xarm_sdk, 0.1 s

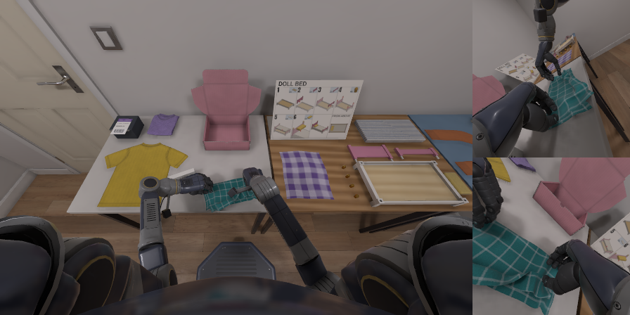R 414 -52 806, 3 1 -100, 98 20 3, 22, tips 15 28 124, 21 66 125, 4 66 125, -13 66 122, -28 68 109. L 384 127 799, 14 -39 -91, -30 86 -42, 5, tips 15 -37 124, 21 -57 125, 4 -57 125, -12 -58 122, -28 -59 110. Base. Head 0 56. Camera 102 0 1486, 56 0 -83, 0 -100 0
right.set_servo_cartesian([413.8, -52.3, 806.1, 178.3, -0.1, 101.5])
right.set_gripper_position(198)
right.move_thumb(15.1, 28.3, 124.1)
right.move_index(20.8, 65.7, 125.2)
right.move_middle(4.1, 65.7, 125.0)
right.move_ring(-12.6, 66.4, 121.8)
right.move_little(-27.7, 68.1, 109.1)
left.set_servo_cartesian([384.3, 127.1, 799.1, -155.4, 0.2, -160.6])
left.set_gripper_position(42)
left.move_thumb(15.0, -37.3, 124.4)
left.move_index(20.8, -57.0, 125.5)
left.move_middle(4.0, -57.1, 124.9)
left.move_ring(-12.2, -57.6, 121.7)
left.move_little(-27.6, -59.4, 109.5)
base.move(0.0, 0.0, 0.0)
head.move(0.0, 56.0)

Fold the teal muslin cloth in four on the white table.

right.set_servo_cartesian([413.6, -52.1, 800.2, 178.3, -0.1, 101.5])
right.set_gripper_position(199)
right.move_thumb(15.3, 28.0, 124.1)
right.move_index(21.3, 65.8, 125.2)
right.move_middle(4.1, 66.0, 125.0)
right.move_ring(-12.6, 66.6, 121.9)
right.move_little(-27.6, 68.2, 109.0)
left.set_servo_cartesian([384.1, 127.1, 795.6, -155.5, 0.0, -160.6])
left.set_gripper_position(111)
left.move_thumb(13.2, -29.2, 126.0)
left.move_index(20.8, -57.0, 125.2)
left.move_middle(4.0, -57.3, 125.0)
left.move_ring(-12.2, -57.5, 121.7)
left.move_little(-27.7, -59.9, 109.5)
base.move(0.0, 0.1, 0.0)
